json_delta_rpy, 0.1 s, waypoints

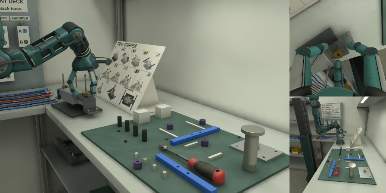R 398 -39 92, 1 0 -100, -93 -36 -1, 60, tips 0 -38 152, 33 19 152, -33 19 152. Base. Camera -260 -924 361, 72 64 -26, 66 -75 0

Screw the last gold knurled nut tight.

{"arm": {"position": {"x": 4.2, "y": -4.6, "z": 2.2}, "thumb": {"thumb_x": 0.0, "thumb_y": 0.6, "thumb_z": 0.7}, "index": {"index_x": 0.1, "index_y": 0.0, "index_z": 0.7}, "middle": {"middle_x": 0.1, "middle_y": 0.4, "middle_z": -0.1}}}
